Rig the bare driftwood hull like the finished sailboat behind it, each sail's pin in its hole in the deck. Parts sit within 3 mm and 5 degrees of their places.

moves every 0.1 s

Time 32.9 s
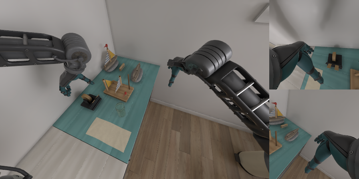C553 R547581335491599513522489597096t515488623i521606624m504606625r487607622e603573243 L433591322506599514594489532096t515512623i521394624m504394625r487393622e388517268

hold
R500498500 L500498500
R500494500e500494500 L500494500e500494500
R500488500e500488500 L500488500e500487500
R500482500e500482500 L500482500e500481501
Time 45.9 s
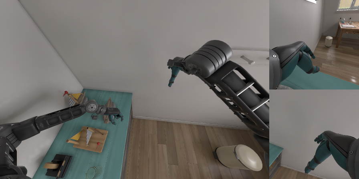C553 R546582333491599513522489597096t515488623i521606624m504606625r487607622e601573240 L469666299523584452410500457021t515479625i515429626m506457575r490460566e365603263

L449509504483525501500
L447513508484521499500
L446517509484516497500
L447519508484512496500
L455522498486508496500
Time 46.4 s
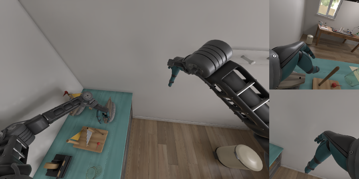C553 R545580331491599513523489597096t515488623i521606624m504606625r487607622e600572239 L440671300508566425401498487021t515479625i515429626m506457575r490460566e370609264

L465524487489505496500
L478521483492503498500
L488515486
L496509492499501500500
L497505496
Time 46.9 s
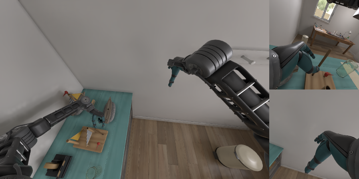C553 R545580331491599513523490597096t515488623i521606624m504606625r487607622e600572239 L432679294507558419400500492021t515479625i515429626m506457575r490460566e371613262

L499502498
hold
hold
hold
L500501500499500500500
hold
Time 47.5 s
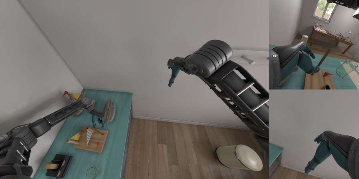C553 R545580331491599513523489597096t515488623i521606624m504606625r487607622e600572239 L432679293507557418400500492021t515479625i515429626m506457575r490460566e371613262

L500500500
hold
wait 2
L501504496
L501508492500500501500
L501509489
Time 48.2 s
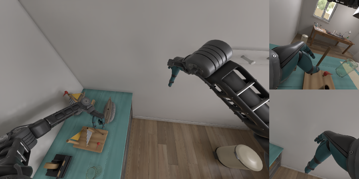C553 R545580331491599513523490597096t515488623i521606624m504606625r487607622e600572239 L432681291506557418400499492021t515479625i515429626m506457575r490460566e371613261

L501508489
L501507491
L501505493
L501503496
L500502498
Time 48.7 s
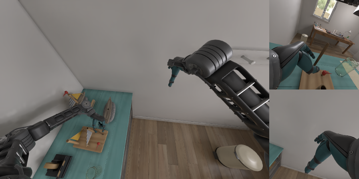C553 R545580331491599513523490597096t515488623i521606624m504606625r487607622e600572239 L433684287506557418400499492021t515479625i515429626m506457575r490460566e370614260

hold
hold
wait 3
Lt506485500i505508501m499502492r500502493
Lt506483500
Li505508501m499502492
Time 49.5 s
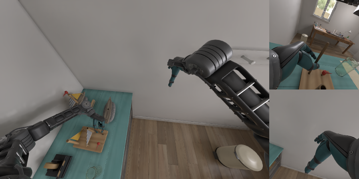C553 R545580331491599513523489597096t515488623i521606624m504606625r487607622e600572239 L433684287506557418400499492004t520466625i520435627m505458568r490461560e370614260

Li502509500m500502495r500501497
Li501510499
hold
Li499509497
Lt500496499i499510496
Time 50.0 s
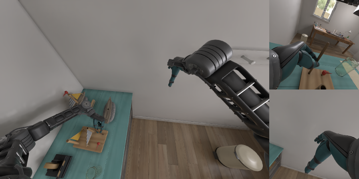C553 R545580331491599513523489597096t515488623i521606624m504606625r487607622e600572239 L433684287506557418400499492000t521465625i521443626m505460564r490462559e370614260

Lt500494498
Lt500490497
Lt500487496
Lt500484495
L500498500
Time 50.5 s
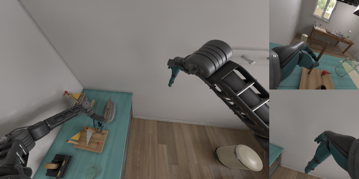C553 R545580331491599513523489597096t515488623i521606624m504606625r487607622e600572239 L433684287506557418400499492000t520462625i521442626m505460564r490462559e370614260

L500491500
L500483500
L499476502500498500500
L499471506500495500500e486476500
L496466516500488500500e484469500
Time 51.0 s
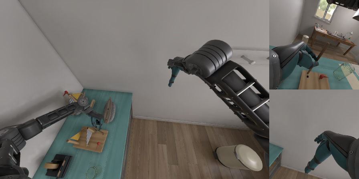C553 R545580331491599513523490597096t515488623i521606624m504606625r487607622e600572239 L433673289510558419401499487000t519461624i521441626m505460564r490462559e365607259

L494464527500481500500
L493470537500475500500
L495478541500472499500
L497486543500470499500
L499491543500470500500
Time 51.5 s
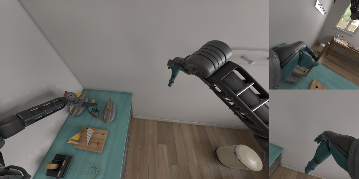C553 R546582333491599513522489597096t515488623i521606624m504606625r487607622e601573240 L433662311547558433418499442000t519461624i521441626m505460564r490462558e360594260

L501496544500470500500e496500491
L503500544500471500500e500519487
L504505543500474500500e505531486
L505507541501477500500e509532493
L505508532501484500500
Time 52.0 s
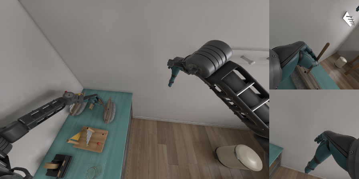C553 R546582333491599513522489597096t515488623i521606624m504606625r487607622e601573240 L436663334572558460452499412000t519461624i521441626m505460564r490462558e361602255

L505507519500491500500
L503505509500496500500
L501503504
L501501502
L501500501500499500500
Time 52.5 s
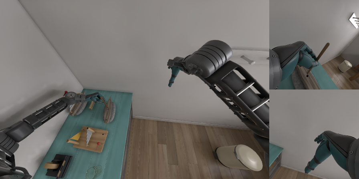C553 R546581333491599513522489597096t515488623i521606624m504606625r487607622e601573240 L437664339574558464457499410000t519461624i521441626m505460564r490462558e363606256

hold
hold
hold
L500501500
L500503499499500500500
L501505499498500501500
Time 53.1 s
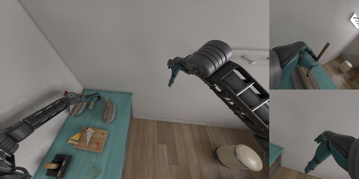C553 R546581333491599513522489597096t515488623i521606624m504606625r487607622e601573240 L437665338574557464458498409000t519461624i521441626m505460564r490462558e363606255

L501506499497500501500
L500505500497500500500
L500505500498500500500
L500505499
L500503500
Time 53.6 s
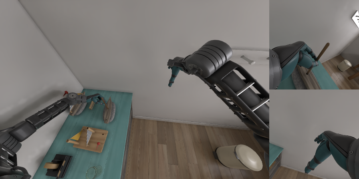C553 R546581333491599513522489597096t515488623i521606624m504606625r487607622e601573240 L437668338573557462458494409000t519461624i521441626m505460564r490462558e364607256

L500502500
L500502500
L500503500
L500503500
L500503500
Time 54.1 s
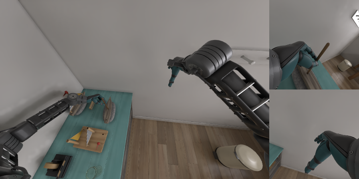C553 R546581333491599513522489597096t515488623i521606624m504606625r487607622e601573240 L437669338573557462458495409000t519461624i521441626m505460564r490462558e364608256

L500504500
L500505500
L500505500
L500505500
L500505500
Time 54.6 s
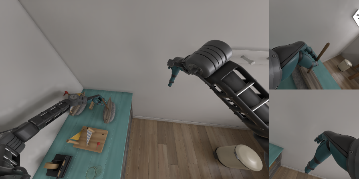C553 R546581333491599513522489597096t515488623i521606624m504606625r487607622e601573240 L437672338573557462458495409000t519461624i521441626m505460564r490462558e365610256

L500506500
L500506500
L500505500
L500503500
L500502500
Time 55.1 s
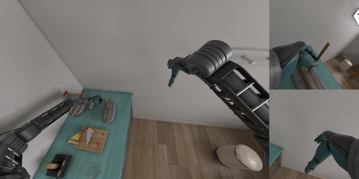C553 R546581333491599513522489597096t515488623i521606624m504606625r487607622e601573240 L437674338573557462458495409000t519461624i521441626m505460564r490462558e366612256

hold
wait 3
Lt501501500i500506498
Lt501500500i500501500
Lt500502500i500498500
L499499501t500502499i500495500
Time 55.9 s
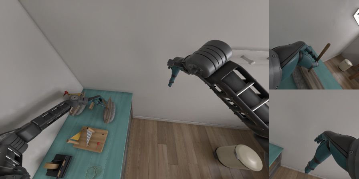C553 R546581333491599513522489597096t515488623i521606624m504606625r487607622e601573240 L437674338573557462458495409000t519463625i522441627m505460564r490462558e366612256

L495496503t498509499i499491499m500499502r500500502
L490492505t497516500i497486499m501499505r500499504
L486490505500502501500t497513500i497490499m501498507r500499505
L483490501501505501500i496495500m500498507r500499504
L481492489502513502500t498502500i496500500m500498505r500498504e496490504
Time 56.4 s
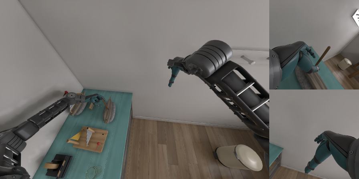C553 R546581333491599513522489597096t515488623i521606624m504606625r487607622e601573240 L432670340572558461455495411020t516477624i518427625m506458571r490461563e365610257

L479497476503520503500t499501500m500498503e496489504
L481500470504525503500m500499502e498492505
L485504467505528503500
L488505467505529502500
L490505468504529502500
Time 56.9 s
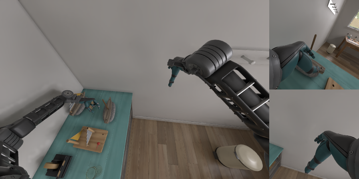C553 R545580331491599513523489597096t515488623i521606624m504606625r487607622e600572239 L421670323546565439421498438021t516478624i515428626m506457574r490460566e364605258

L490506467503529501500
L490507465502529500500
L489507464502528499500
L489508464501525499500
L491508472500516500500
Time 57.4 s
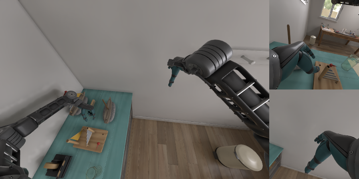C553 R545580331491599513523489597096t515488623i521606624m504606625r487607622e600572239 L413673304513568428401501483021t515478624i515428626m506457574r490460566e365605259

L495507482500508500500
L498504491500504500500
L500502496
hold
L500500499
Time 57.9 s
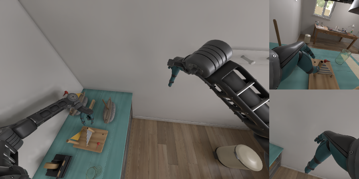C553 R545580331491599513523489597096t515488623i521606624m504606625r487607622e600572239 L412675299507568427400501491021t515478624i515428626m506457574r490460566e364605258

hold
L500500500
hold
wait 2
L500505496
L500509492500501501500
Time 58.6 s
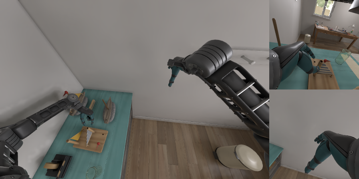C553 R545580331491599513523489597096t515488623i521606624m504606625r487607622e600572239 L412677297507568427400500491021t515478624i515428626m506457574r490460566e364605258

L501511489
L501510489e497496498
L501508491e497495497
L500506494
L501504496
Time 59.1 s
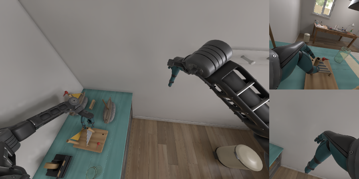C553 R546581333491599513522489597096t515488623i521606624m504606625r487607622e601573240 L413682295506568427400500492021t515478624i515428626m506457574r490460566e364606258

L500503497
hold
hold
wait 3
Lt505487501i505509501m499502492r500502494
hold
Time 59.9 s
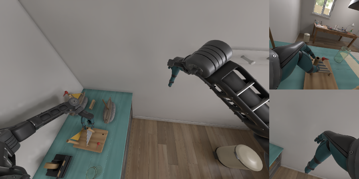C553 R545580331491599513523489597096t515488623i521606624m504606625r487607622e600572239 L412681292506568427400500492019t516477625i516429626m506457573r490460565e363605256

Li505510500m499502492r500502494
Li502508499m500502496
hold
Lt501498499i500509498
Lt502496498i499511497
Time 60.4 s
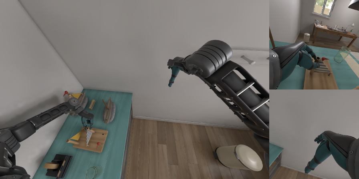C553 R545580331491599513523489597096t515488623i521606624m504606625r487607622e600572239 L412681292506568427400500492003t520468626i522440626m505460564r490462559e363605256

Lt502495497i499513496
Lt502493496i499512495
Lt502489495i499510496
Lt501484495i498508496
L500500500
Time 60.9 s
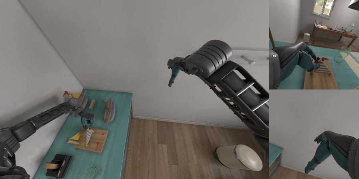C553 R545580331491599513523489597096t515488623i521606624m504606625r487607622e600572239 L412681292506568427400500492002t521468624i520442625m505460564r490462559e363605256

L500498500
L500491500
L500482500
L500476501
L500474500
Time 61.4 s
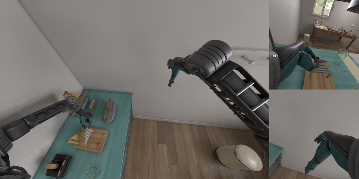C553 R546581333491599513522489597096t515488623i521606624m504606625r487607622e601573240 L413675294506568427400500492002t520466624i519440625m505460564r490462559e361601258

L500473501
L501471503
L506466511500499500500
L511461520500497500500
L514458527500496500500
